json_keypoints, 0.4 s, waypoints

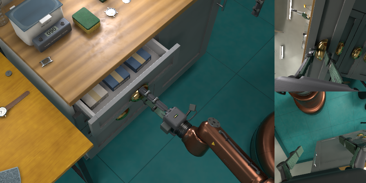R 510 37 871, 0 0 -100, 0 100 0, 138. L 621 584 727, 100 -1 0, 0 0 -100, 32. Camera 218 1029 1858, 33 -34 -88, -71 -70 0
{"right": {"points": [510.2, 37.5, 990.5, 509.9, -41.5, 870.6, 509.9, 116.4, 870.5]}, "left": {"points": [500.6, 584.7, 727.3, 620.6, 583.8, 701.4, 620.5, 583.8, 753.5]}}

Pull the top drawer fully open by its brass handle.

{"right": {"points": [509.4, 37.1, 990.8, 509.3, -41.9, 870.8, 509.3, 116.1, 870.8]}, "left": {"points": [331.8, 584.0, 727.9, 451.8, 583.8, 717.8, 451.8, 583.7, 737.8]}}
